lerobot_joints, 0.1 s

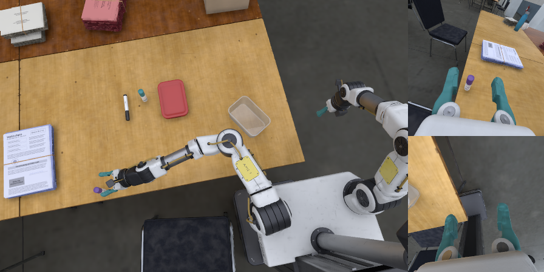R joints -4 16 -6 120 2 44 -4, 410 -189 183, 0 0 -100, 0 -100 0, 72. L joints 10 90 -81 93 -48 -17 -45, 287 747 201, -1 93 -37, 100 1 0, 60. Torso joints 618. Camera 93 380 1264, 28 -4 -96, -19 -98 -2
{"right_j1.pos": -3.6, "right_j2.pos": 15.8, "right_j3.pos": -6.0, "right_j4.pos": 120.3, "right_j5.pos": 2.3, "right_j6.pos": 43.9, "right_j7.pos": -3.7, "right_grip.pos": 100, "left_j1.pos": 9.6, "left_j2.pos": 89.7, "left_j3.pos": -80.9, "left_j4.pos": 93.2, "left_j5.pos": -47.9, "left_j6.pos": -17.4, "left_j7.pos": -44.8, "left_grip.pos": 83, "t1.pos": 618.0}

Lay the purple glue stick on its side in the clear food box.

{"right_j1.pos": -3.6, "right_j2.pos": 15.6, "right_j3.pos": -5.9, "right_j4.pos": 120.3, "right_j5.pos": 2.2, "right_j6.pos": 44.1, "right_j7.pos": -3.7, "right_grip.pos": 100, "left_j1.pos": 9.6, "left_j2.pos": 89.5, "left_j3.pos": -80.8, "left_j4.pos": 93.2, "left_j5.pos": -47.8, "left_j6.pos": -17.3, "left_j7.pos": -45.2, "left_grip.pos": 83, "t1.pos": 592.3}
